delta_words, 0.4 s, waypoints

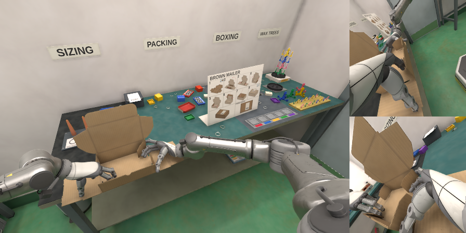R -133 593 470, -82 25 -51, -51 9 86, 104, tips 6 -39 114, 24 144 111, 7 86 135, -7 84 131. L -303 601 332, 5 100 -2, -84 3 -54, 104, tips 9 10 133, 25 -112 135, 7 -113 135, -11 -44 72. Base. Head -23 37. Camera 1447, 0 60 80, 100 0 0

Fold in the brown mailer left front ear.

R left 1 down 10 tipnear 1 tipright 1t500500500i500498500m499500500r493514502 L left 30 away 1 tipaway 1 close 6t501493501i501507501m500505500r500500500 B500500500
